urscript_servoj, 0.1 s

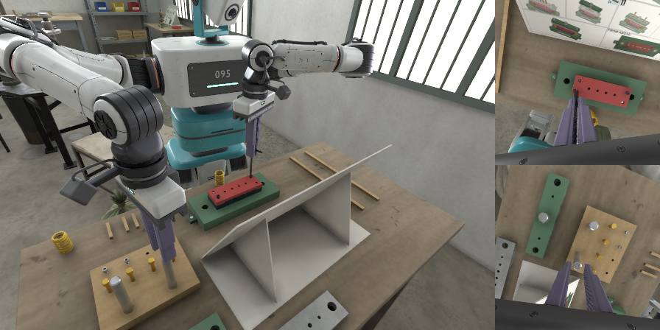R joints 121 38 -124 79 -64 82 102, 537 -277 148, 0 0 -100, -94 -34 0, 25. L joints 104 18 -84 115 106 -94 -52, 318 18 154, 0 0 -100, 50 -87 0, 4. Torso joints 310. Base. Camera 854 -282 539, -72 39 -58, 45 89 4
servoj([2.1139, 0.6659, -2.1591, 1.3770, -1.1123, 1.4395, 1.7769]) # right
rq_move(206) # right
servoj([1.8135, 0.3122, -1.4645, 2.0085, 1.8543, -1.6320, -0.9048]) # left
rq_move(247) # left
set_torso([0.310])
set_base([0.000, 0.000, 0.0000])

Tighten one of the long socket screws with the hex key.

servoj([2.1137, 0.6667, -2.1592, 1.3781, -1.1127, 1.4389, 1.7773]) # right
servoj([1.8628, 0.3121, -1.5119, 2.0044, 1.8820, -1.5871, -0.4045]) # left
rq_move(255) # left
set_base([0.000, 0.000, 0.0003])
